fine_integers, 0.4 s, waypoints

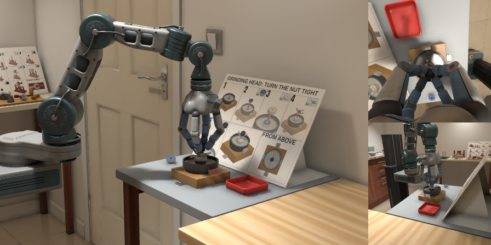R 465 -387 107, 1 0 -100, -62 79 -1, 24, tips 0 -21 157, 21 0 157, 0 22 158, -22 0 158. Base. Camera -410 -1645 523, 53 82 -22, 84 -54 0
46460,-38747,10744,-10265,29639,-69,2374,0,-2075,15670,2103,0,15743,0,2200,15757,-2186,0,15762,0,0,0

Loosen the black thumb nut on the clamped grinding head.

46483,-38679,10899,-1099,31384,-16,3226,0,-2563,15697,2536,0,15728,0,2559,15734,-2579,0,15710,20,0,0
